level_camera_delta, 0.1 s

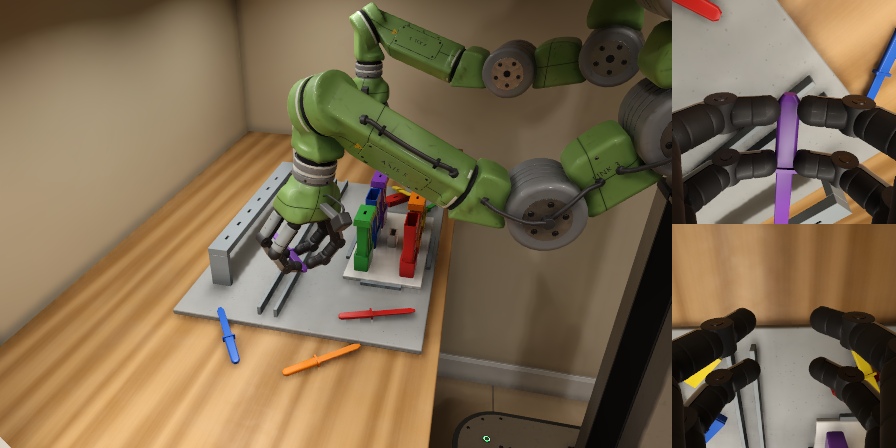R 71 441 1185, 0 100 0, 97 0 -24, 32, tips 18 -24 147, 18 24 146, -18 24 147, -18 -24 147. L -59 449 675, -18 98 3, -82 -13 -55, 8, tips 19 14 128, 18 -10 128, -18 -11 128, -18 14 129. Base. Camera 549, 0 49 87, 100 0 0

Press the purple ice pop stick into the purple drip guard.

R500500500500500500501t500500500i500500500m500500500r500500500 L490478536496527516492t500498499i500506497m500509496r500487492 B500500500
